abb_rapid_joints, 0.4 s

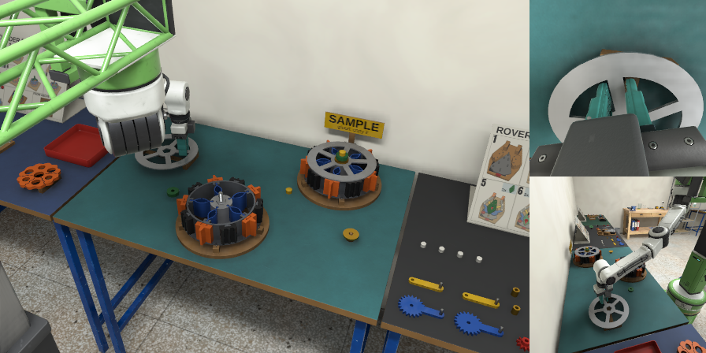R joints -47 70 99 31 -87 -68 85, 892 279 35, 0 0 -100, -94 -34 0, 22. Torso joints 538. Base. Camera -287 -543 984, 73 32 -60, 40 -92 0
MoveAbsJ [-47.4,69.6,99.1,30.7,-86.9,-68.1,84.7], vmax, fine, tool0;
g_MoveTo 22.4;
Set_torso [538.3];
Set_base [0.0,0.0,0.0];

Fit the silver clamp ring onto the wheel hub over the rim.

MoveAbsJ [-47.9,70.0,99.2,31.9,-86.7,-68.4,84.0], vmax, fine, tool0;
g_MoveTo 8.0;
